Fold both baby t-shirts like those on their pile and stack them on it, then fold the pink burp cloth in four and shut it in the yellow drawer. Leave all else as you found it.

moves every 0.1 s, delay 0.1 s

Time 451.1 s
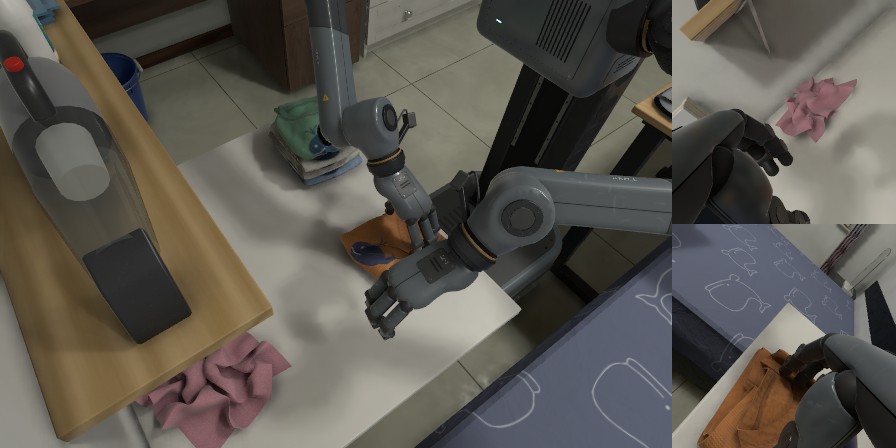C555 R536685372500600500561500421085t517496623i528597625m506598624r483597621e502596464 L524657318487599494589514543046t517485623i526422624m506421625r485422621e644612330

R500483501
R499482501
R499481502
R499480505499502499500
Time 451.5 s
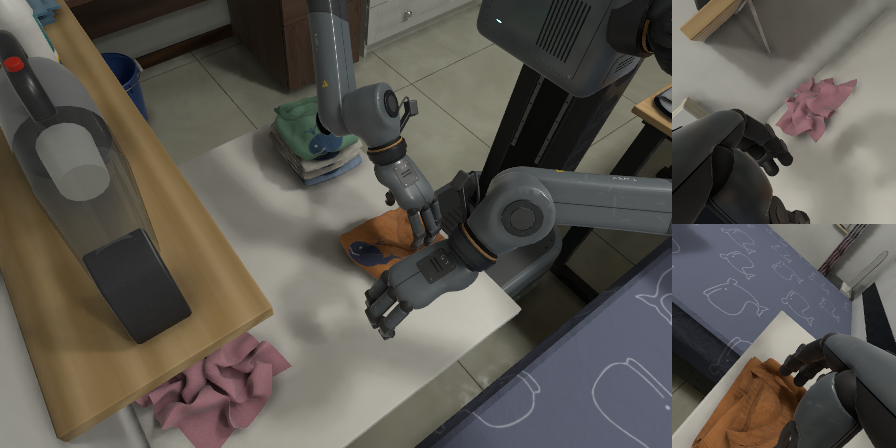C555 R535678372500600500561500420086t517495623i528598625m506598624r483598621e502591466 L524657318487599494589514543046t517485623i526422624m506421625r485422621e644612330

R497480508498505499500t500501500i500499500m500499500
R495480513497509498500
R493480517496512497500r500499500
R493481521494515497500t500501500i500499500m500498500
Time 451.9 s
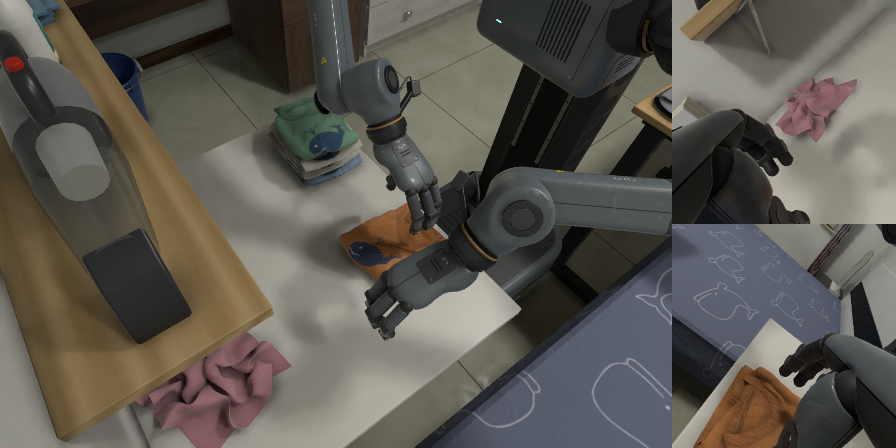C555 R535670374501600498557498418085t517496623i528597625m506598624r483598621e501585473 L524657318487599494589514543046t517485623i526422624m506421625r485422621e644612330

R493483522493516497500t500502500i500498500m500498500r500498500
R493484522494515497500t500505501i500497501r500498500
R493486520495514497500t500501500i500499500m500499500
R496492512496509498500
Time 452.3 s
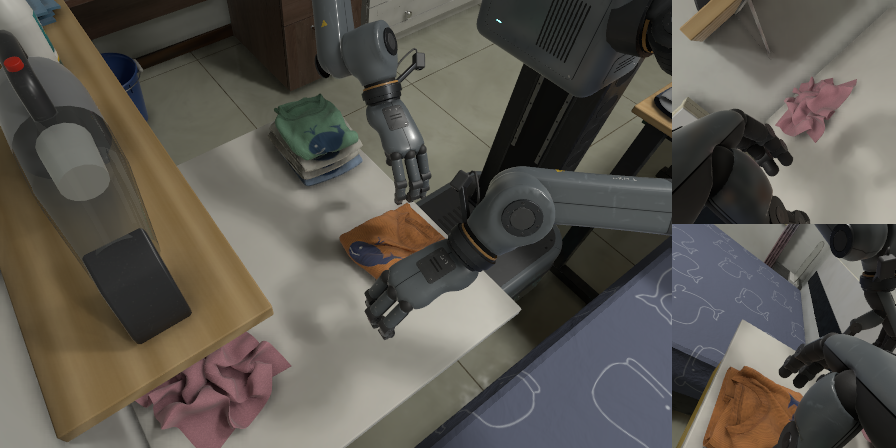C555 R531662383504599488536487408081t517498624i528595625m506596624r483596621e501577488 L524657318487599494589514543046t517485623i526422624m506421625r485422621e644612330

hold
hold
R500500499
R501500501 L500500502500500499500t500502500i500498500m500499500r500498500
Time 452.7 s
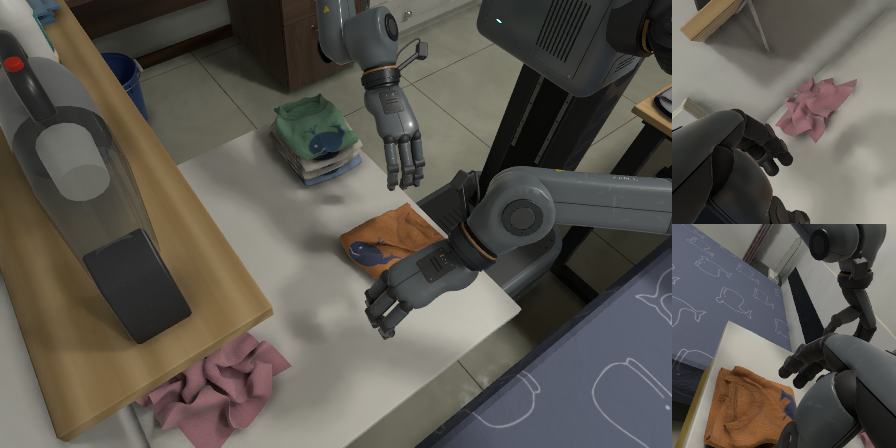C555 R530659387504598482526482405080t517498624i528594625m506595624r483595621e502575493 L524657318487599494589514543046t517485623i526422624m506421625r485422621e644612330

R505502504497504500500 L498501511501498498500
R509504508493508499500 L495502520502497496500t500502500i500498500m500498500r500498500
R512505509491509498500 L494503525502496495500
R512506510491509498500 L494504526502495495500t500502500i500498500m500498500r500498500
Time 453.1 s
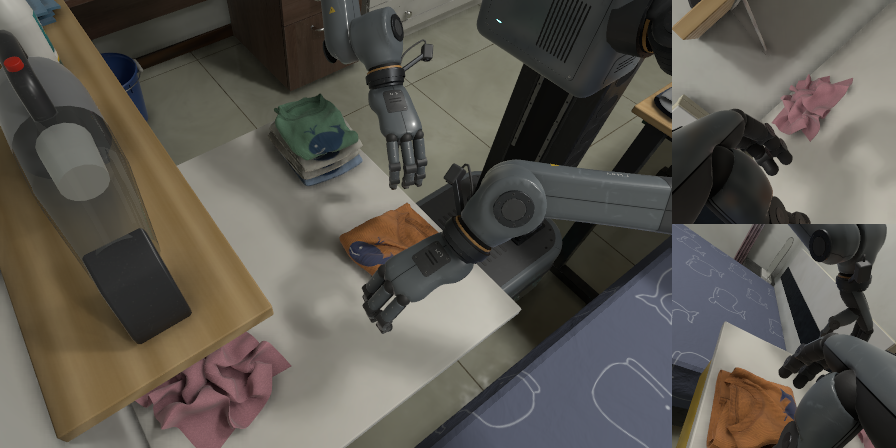C555 R531660388504598479522479405080t517498624i528595625m506595624r483595621e502573494 L524658321489599495589512545049t517486623i527420624m506421625r484420621e641613330

R513506510490510499500e499501502 L494506525503495494500
R514507509490510499500e496509501 L494506525503496494500t500502500i500498500m500498500r500498500
R514509510490510499500e493519503 L494507525503496495500
R514509510489511500500e491527502 L494508524503496495500
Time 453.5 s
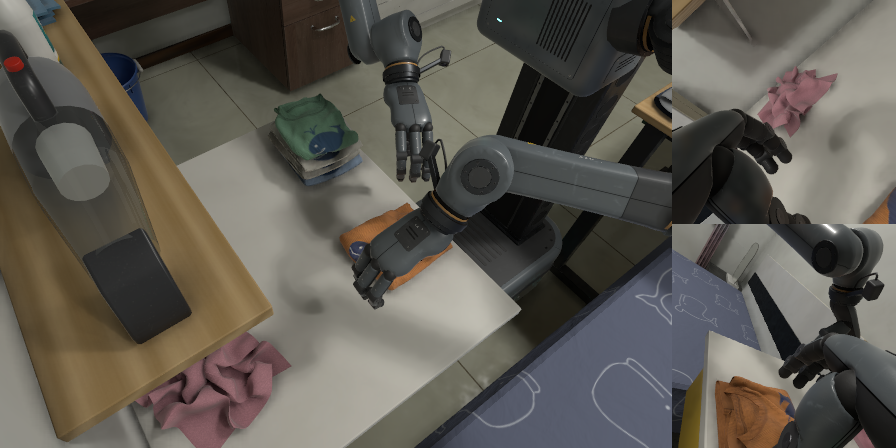C555 R538662392502593463506463407080t517498624i528595625m506595624r483595621e502574495 L521660333499600499586502551053t516488623i527418624m506418625r484418621e633616330

R514509510488511500500e491530499 L494509521503496495500
R515510509488511501500e491536494 L495510519503496495500
R516511508489511501500e492544493 L495511517503497495500
R517512508488511502500i500501500e493549489 L495511515503498495500
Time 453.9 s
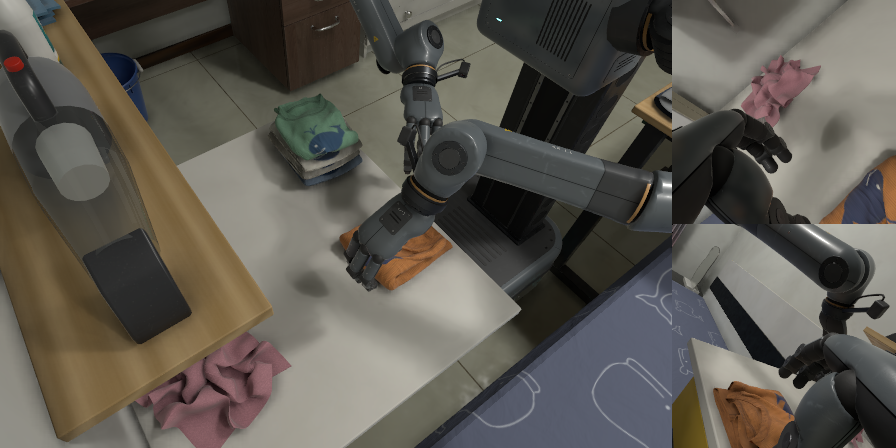C555 R544666396495585448492448415080t517498624i528595625m506595624r483595621e498587495 L519664343506600504582493557055t516489623i527418624m506417624r484417621e625619331

R518514508488512503500e498558485 L495515514504498495500
R519515506488512503500t500499500m500501500r500501500e502563485 L495517512504498496500
R521516504488512503500e509565481 L495520511504498496500
R521518503488512504500t500499500i500501500e516564477 L495522510503498495500
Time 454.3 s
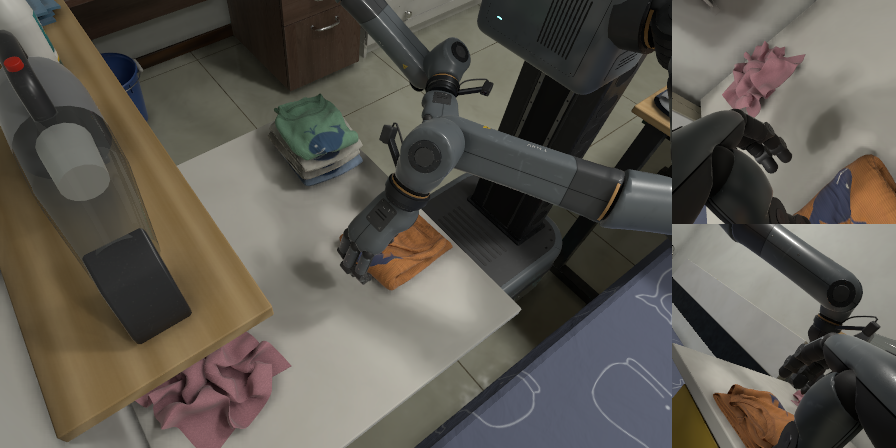C555 R551672399482575436480434428081t517498624i528595625m506595624r483595621e497611489 L516670349513599510579484559055t516489623i527418624m506417624r484417621e619622333

R521518502488512505500t500499500m500501500r500501500e522560478 L495520509503498496500
R521518501488511505500i500501500r500501500e528559486 L497521509503498496500
R520518500489510505500e531556496 L499518508502499497500
R517518500490509505500e532549502 L500514506
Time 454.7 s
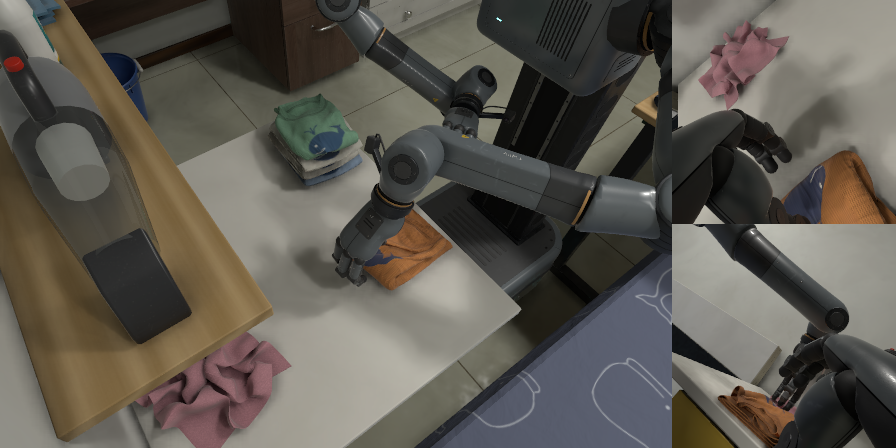C555 R560679399466561428474421445083t516497623i528596625m506596624r483596621e506638481 L515680353519597515576476560055t516489623i527418624m506417624r484417621e613626335

R514517500491509506500e532542504 L502510504501500500500
R513517500491508506500e532536505 L504508503
R511516499492507505500e529529504 L505505504
R508514499494506504500e524521503 L506503505
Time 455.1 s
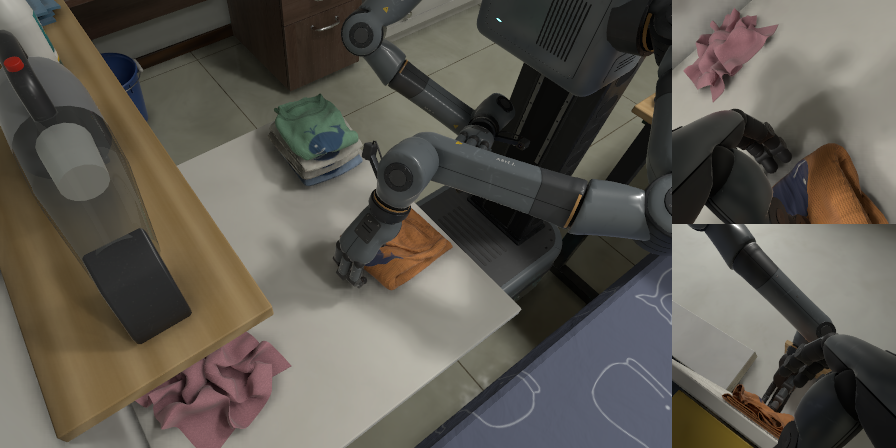C555 R565685400453549427474413459084t516497623i528597625m506597624r483597621e520657482 L515684355520597516576474560055t516489623i527418624m506417624r484417621e613628336

R505510499496504503500e518514503 L506502505
R503506499497503502500e513510504 L506501505
R502504499498502501500e510508505 L507500506
R502504499499502501500e509507505 L508499506
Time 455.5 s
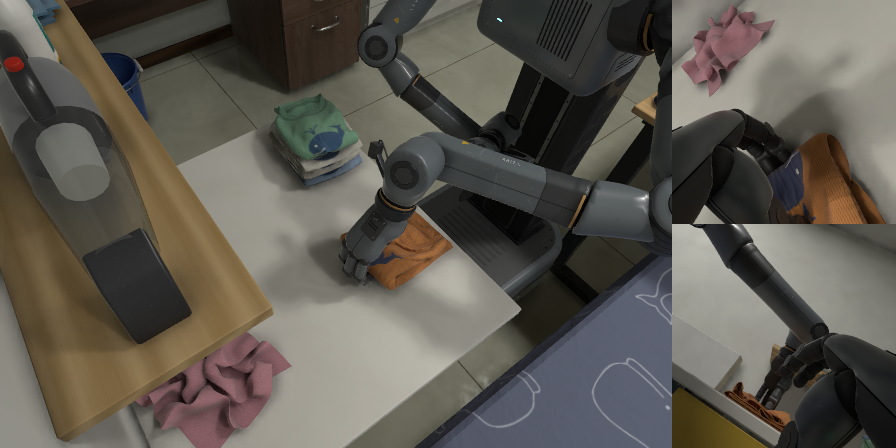C555 R568690399444539427477408469084t516497623i528597625m506597624r483597621e529664484 L518686358520597516576474560055t516489623i527418624m506417624r484417621e615629336

R502504499499502501500e509507505 L509499506
R502504499498501501500e509506505 L509500507
R501504500499501501500e508505506 L509500507
R501502500499501501500e507505506 L509500507
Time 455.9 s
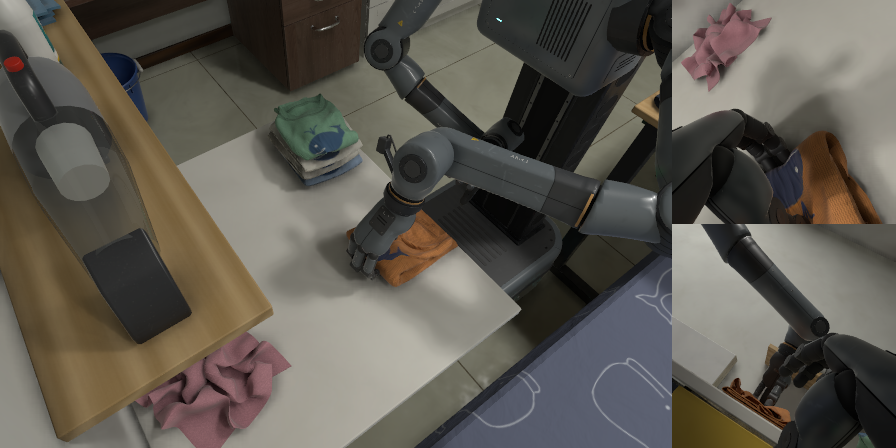C555 R569692399441536428477407472084t516497623i528597625m506597624r483597621e533667486 L522686360520597516576474560055t516489623i527417624m506417624r484417621e618629335

R501502500499501501500e507505506 L510500508
R501502500e507505506 L510500508
R501501499500501500500e506504506 L510499507
R501501500e506504506 L510500508
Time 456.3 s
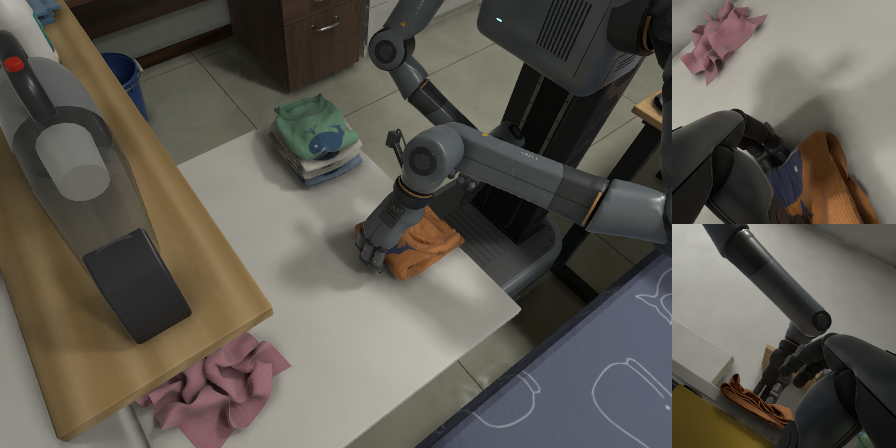C555 R569693399440534428478406473084t516497623i528597625m506597624r483597621e536669489 L525686363520597516576474560055t516489623i527417624m506417624r484417621e620629335

R500501500499501500500e506503506 L510500508
Re505502506 L510500508
L510500507
L509500507
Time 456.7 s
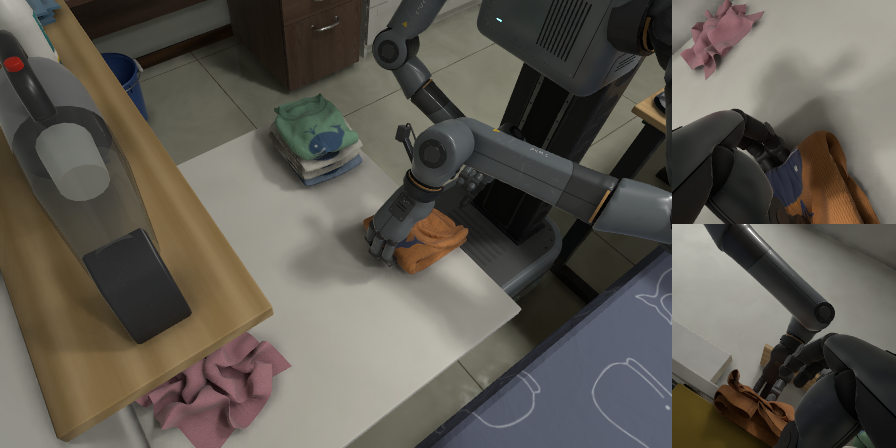C555 R570693399439534429478406474084t516497623i528597625m506597624r483597621e539671491 L530685367520597516576474560055t516489623i527417624m506417624r484417621e623629334

L506500505
hold
hold
hold
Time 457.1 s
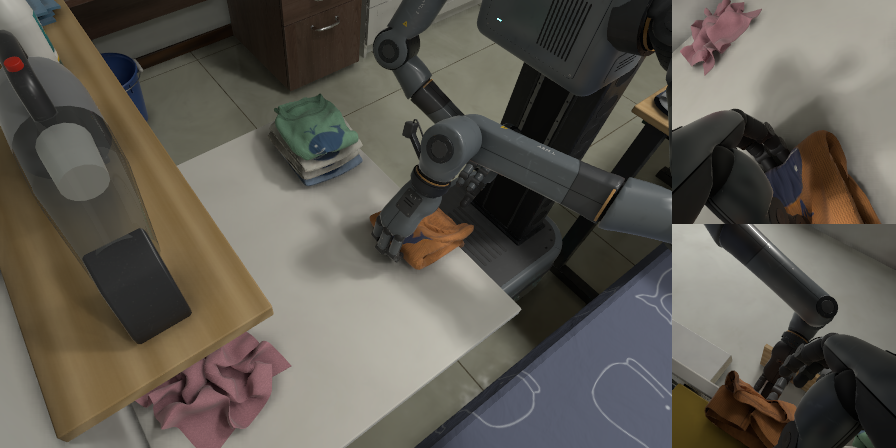C555 R570694399439534428478406474084t516497623i528597625m506597624r483597621e539671491 L533686369520597516576474560055t516489623i527417624m506417624r484417621e625630334

hold
L500499500
hold
hold
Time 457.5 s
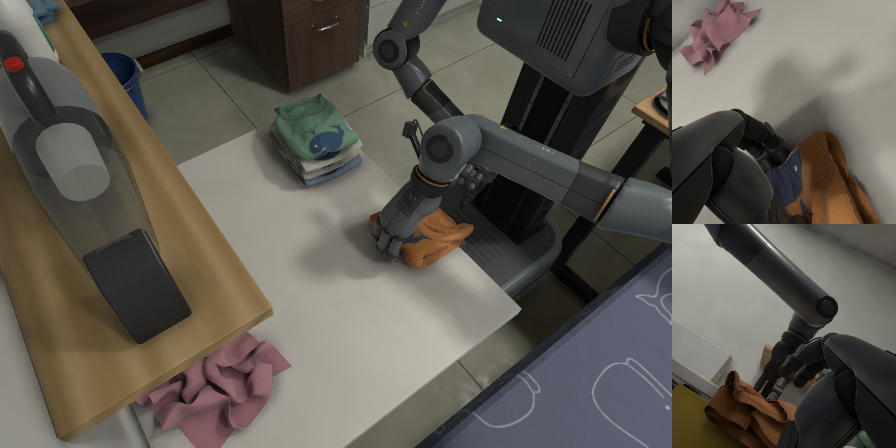C555 R570693399439534428478406474084t516497623i528597625m506597624r483597621e539671491 L533685369520597516576474560055t516489623i527417624m506417624r484417621e624630334

hold
hold
hold
hold
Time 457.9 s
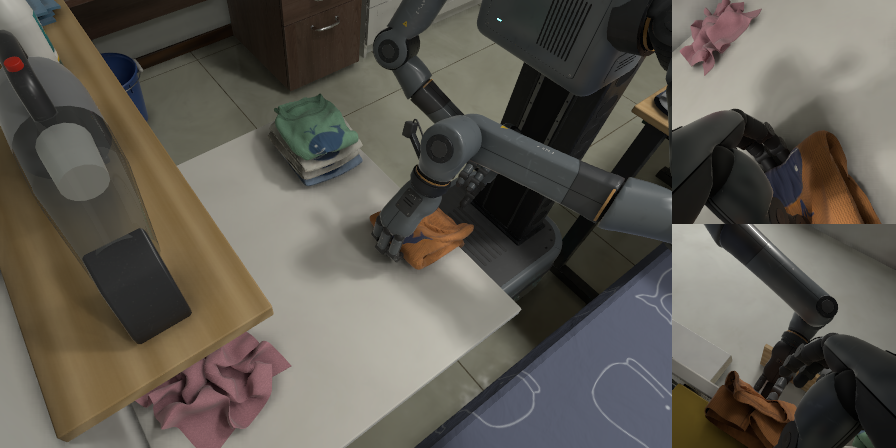C555 R570693399439534428478406474084t516497623i528597625m506597624r483597621e539671491 L533685369520597516576474560055t516489623i527417624m506417624r484417621e624630334

hold
hold
hold
hold
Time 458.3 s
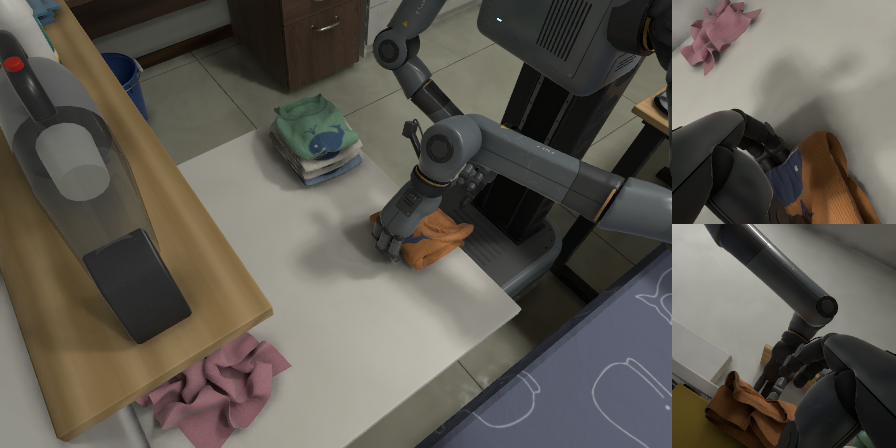C555 R570693399439534428478406474084t516497623i528597625m506597624r483597621e539671491 L533685369520597516576474560055t516489623i527417624m506417624r484417621e624630334

hold
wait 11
R500500499500500501500
R498500497499501501500t500499500i500501500m500502500r500502500
R496500494498502502500t500498500i500502500m500503500r500503500
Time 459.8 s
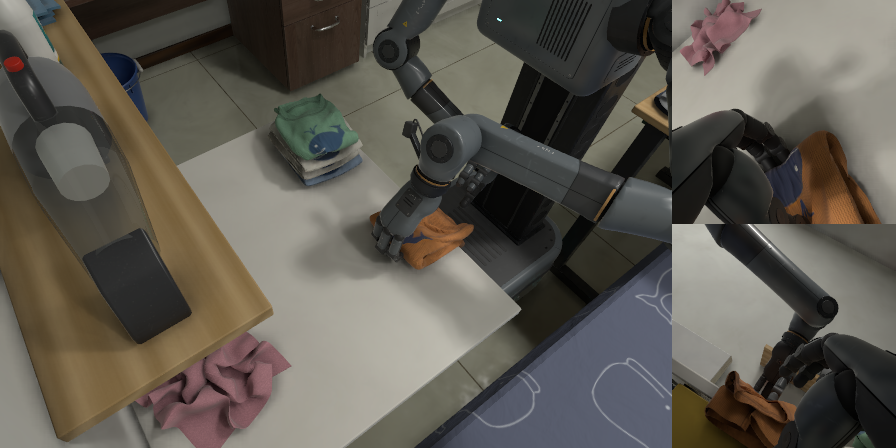C555 R569694398438533429479406474084t516497623i528597625m506597624r483597621e539671491 L533685369520597516576474560055t516489623i527417624m506417624r484417621e624630334

R494500492498502502500t500497500i500503500m500503500
R493500491498502502500
R491501490498502502500t500498500i500502500m500502500r500502500
R490501489498503502500t501498500i500502500m500502500r500503500
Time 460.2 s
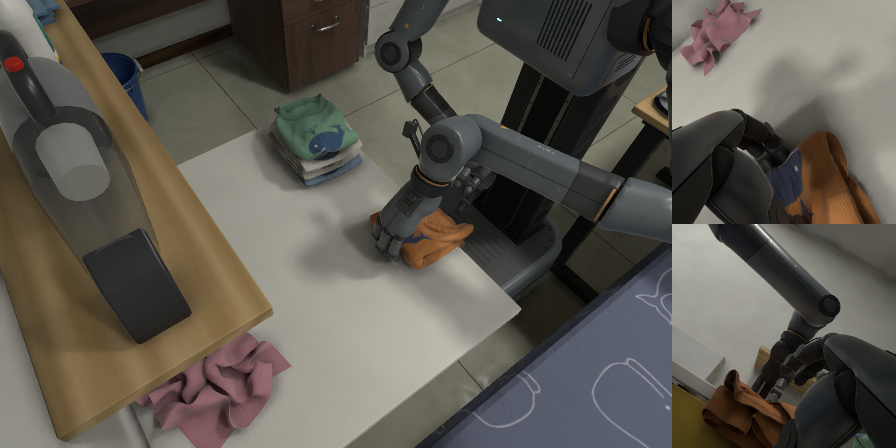C555 R567694395435529430481404478090t516493623i528600625m506600624r483600621e540671489 L533685369520597516576474560055t516489623i527417624m506417624r484417621e624630334

R490500488498503502500m500502500r500502500
R489500488498502502500
R488500488499501501500
R488500488499502500500
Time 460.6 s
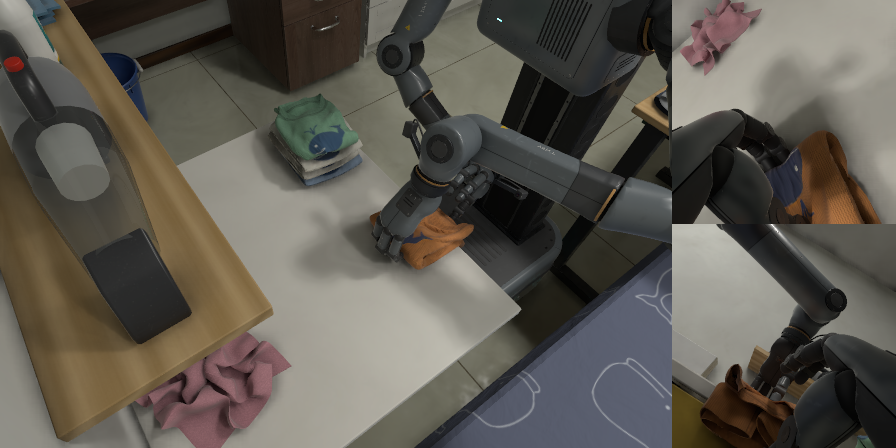C555 R562694390432525431483403482094t517492623i529602625m506602625r482602621e541671485 L533685369520597516576474560055t516489623i527417624m506417624r484417621e624630334

R488499489499502500500
R488499490
R488499490500501501500
R489500490
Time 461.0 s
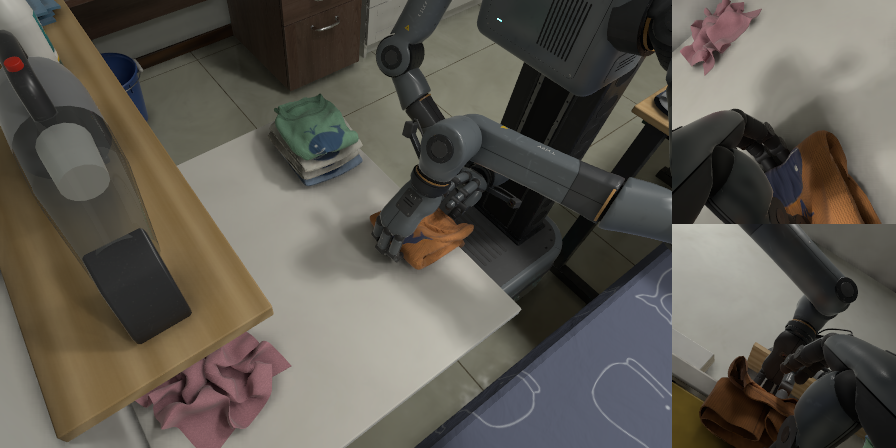C555 R556693385430524432483403483094t517492623i529602625m506602625r482602621e540671483 L533685369520597516576474560055t516489623i527417624m506417624r484417621e624630334

R491500491500501500500
R492499493
L500500500
R498500499
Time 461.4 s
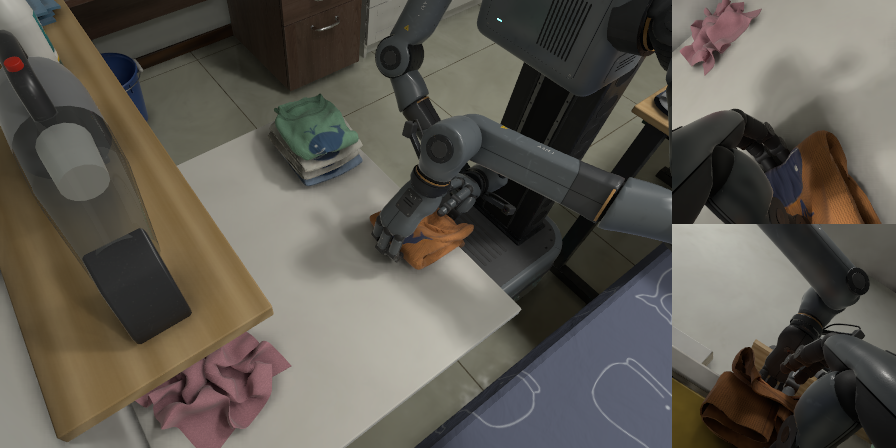C555 R553693382429524433483403483094t517492623i529602625m506602625r482602621e540670481 L533685369520597516576474560055t516489623i527417624m506417624r484417621e624630334

hold
hold
R500499500t500502500i500497500m500498500r500498500
R499498499t500505501i500497501r500495500
R498498499t500503500i500498500m500498500r500498500
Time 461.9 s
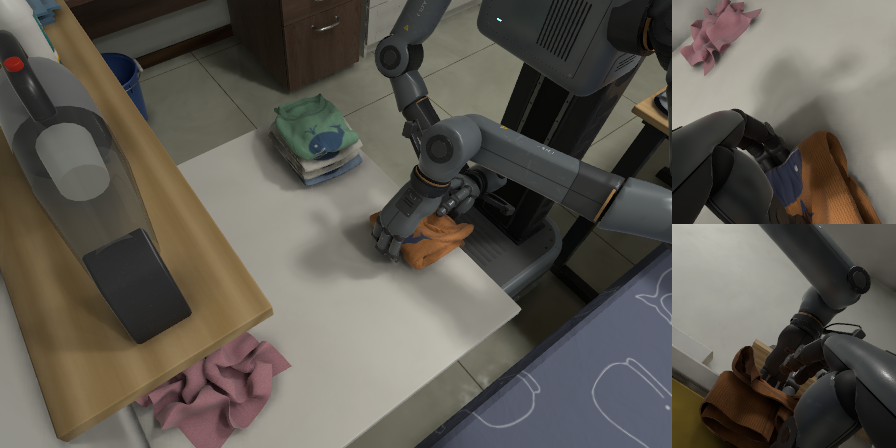C555 R552693381430524433483403483091t517493624i528600625m506601624r483601621e539670481 L533685369520597516576474560055t516489623i527417624m506417624r484417621e624630334

R498498499t500503500i500498500r500495500
Rt500509502i500494501m500497501
R500498500t499503500i500497500m500495500r500496500
Rt499502500i500497500r500496500
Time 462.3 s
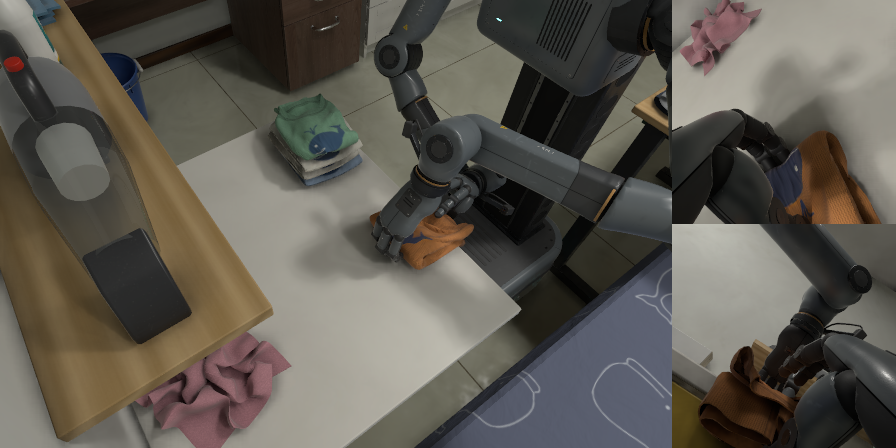C555 R552692381430524433483403483084t517498624i528597625m506599625r483596621e539670481 L533685369520597516576474560055t516489623i527417624m506417624r484417621e624630334

R500498500i500498499m500496499r500495500
R500498500t500501499i500497499m500495500
R500498501t500504499i500497499m500495500r500495500
R500498501501500499500t500502499i500495500m500495500
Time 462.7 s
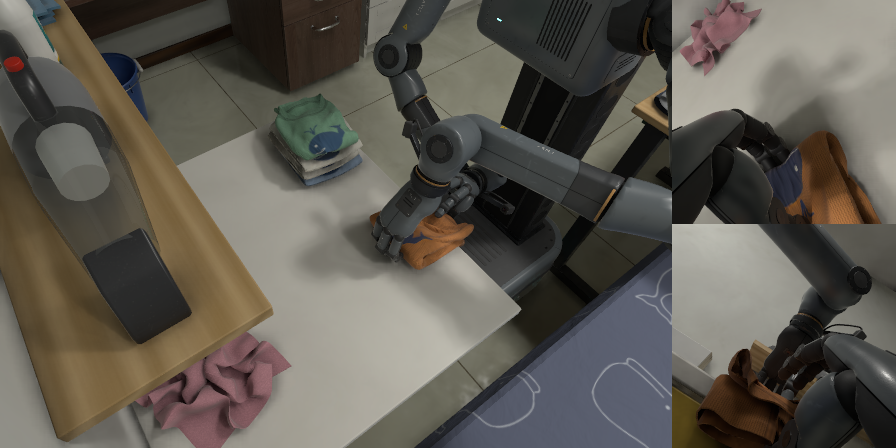C555 R552691381430524433483403483074t517501624i528592624m506592624r484590621e539670481 L533685369520597516576474560055t516489623i527417624m506417624r484417621e624630334

Rt500504500i499493500m500495500r500495500
R501498500t500505500m500495500
R501498501501500499500t500506500i499494500m500495500r500495500
R501498501t500505500m500495500
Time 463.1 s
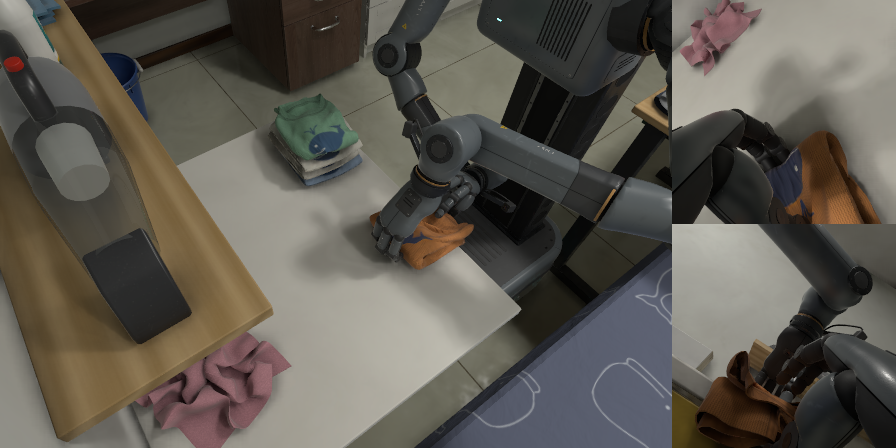C555 R552691381430526433482403482062t517506624i527585624m506586624r484585621e538670482 L533685369520597516576474560055t516489623i527417624m506417624r484417621e624630334

Rt500505500m500496500
Rt500507500i500496500m500498500r500495500
R500499500t501516499i499491500m500496500r501494500
Rt501519498i499488499m500494499r501494500
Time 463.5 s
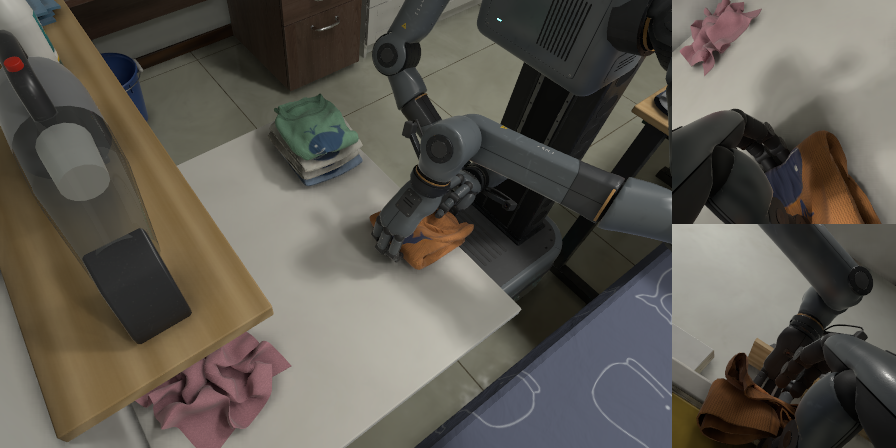C555 R552690381430527434481404481050t517514624i527580625m506582624r485579621e538670482 L533685369520597516576474560055t516489623i527417624m506417624r484417621e624630334

Rt501512498m500494499r501494500
Rt500507499m500495500r501493500
R500498500500500500500t500504499i500499500r501494500
Rt500503500
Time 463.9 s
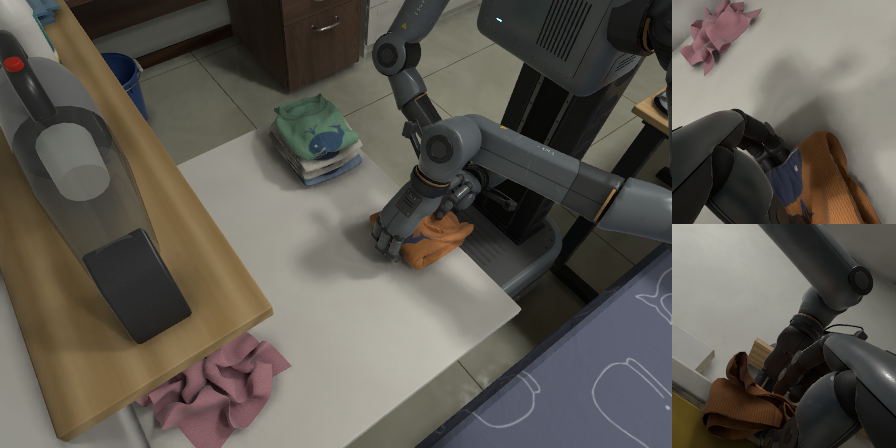C555 R552691381430527434481404481035t517521623i526569624m506574624r485571621e538670482 L533685369520597516576474560055t516489623i527417624m506417624r484417621e624630334

Rm500498500r500497500
Rt500503500i500500501m500499500
Rt500502500i500502501m500501500r500501500
Rt499500500i500504501r500505500
Rt499499500i500505500m500502500r499507500
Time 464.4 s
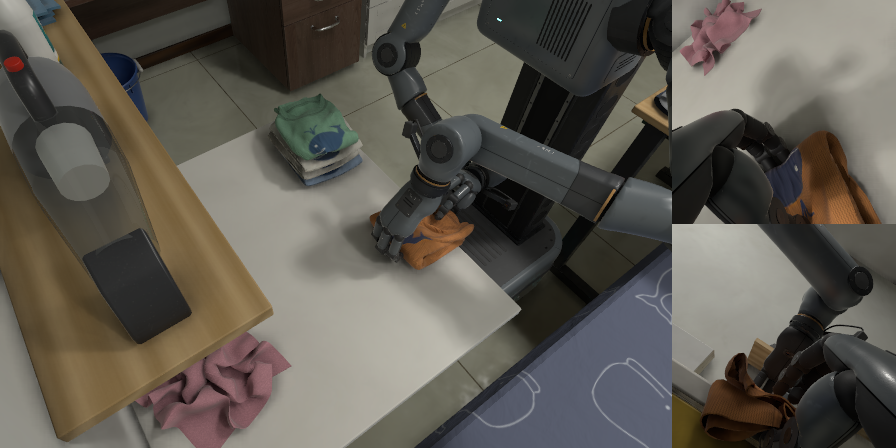C555 R552690381430527434481404481035t517520624i526570625m506573624r486568621e538669482 L533685369520597516576474560055t516489623i527417624m506417624r484417621e624630334

R500500501501500499500t500502500i500501500m500499501r500503500
Rt500502500
Rt500505500i500498500m500499500r500495500
Rt501513498i499493499m500498499r501494500
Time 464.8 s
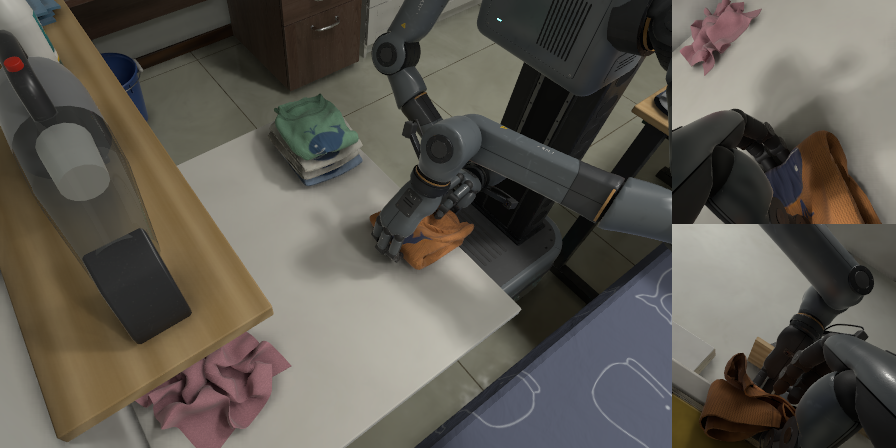C555 R552690382430528434480404480037t517520624i526573625m506573625r485573621e538669483 L533685369520597516576474560055t516489623i527417624m506417624r484417621e624630334

Rt501521495i499489498m500495498
Rt502526493i499488497m500494498
R500497500500500499500t502525493i499491498m500494499r500498500
Rt502525493r500497500
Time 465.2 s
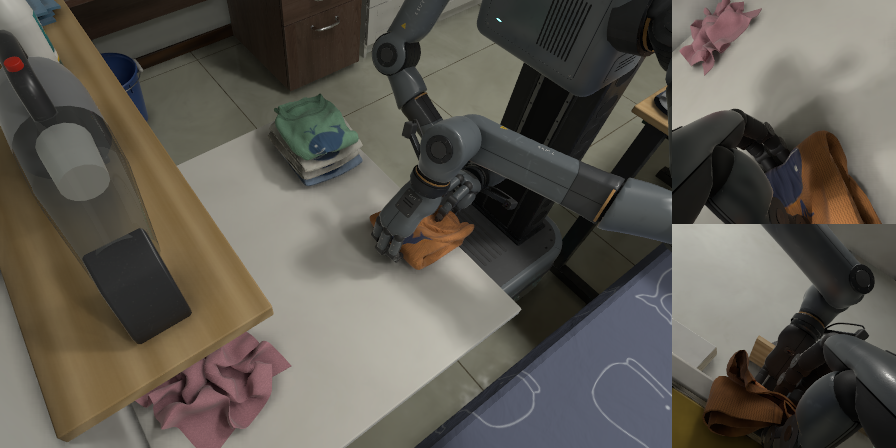C555 R552691382431529434479404480024t517524624i525560622m506568623r486567621e538670483 L532686369520597516576474560055t516489623i527417624m506417624r484417621e624630334

Rt502526492i500496499m500496500r500497500
Rt502527492i500496499m500497500r500496500
R500495500500500501500m500497499
Rt502528491i500497499m500497499r500497500
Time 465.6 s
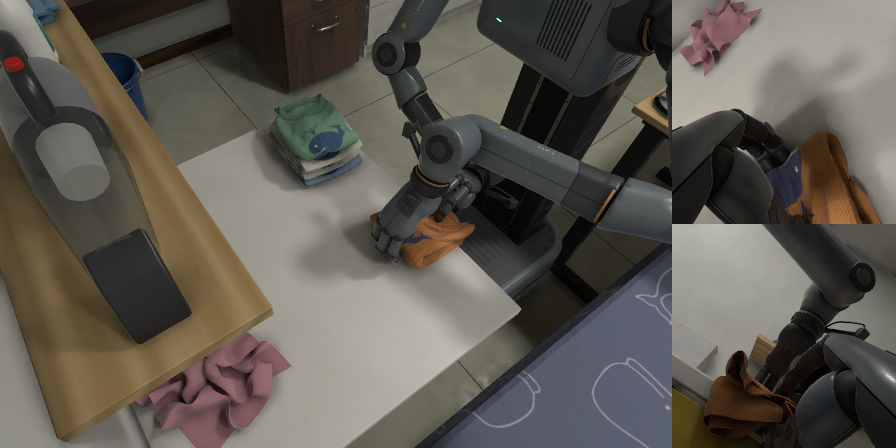C555 R552691382431530434478405479019t517524624i524556621m506564623r486564621e538670483 L532685369520597516576474560055t516489623i527417624m506417624r484417621e624630334

R500495500500500500500t502529491m500497500r500497500
Ri500497500
R500495501m500498500r500498500
Rt503530490i500496499m500498499r500498500e497498497
